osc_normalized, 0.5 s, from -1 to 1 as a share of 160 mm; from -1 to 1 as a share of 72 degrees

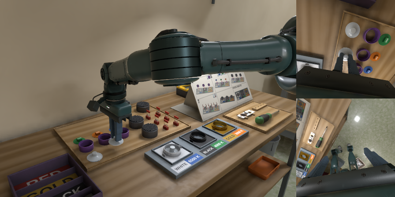R 399 -119 312, 0 0 -100, 0 -100 0, 110. L 146 673 61, 0 1 -100, 71 71 1, 15. Base. Camera -494 521 447, 93 7 -37, 8 -100 1

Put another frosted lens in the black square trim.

[0.000, 0.000, 0.000, 0.000, 0.000, 0.000, -1.00, 0.178, -0.598, 0.134, 0.000, 0.000, 0.000, 0.82, 0.000, 0.000, 0.000]
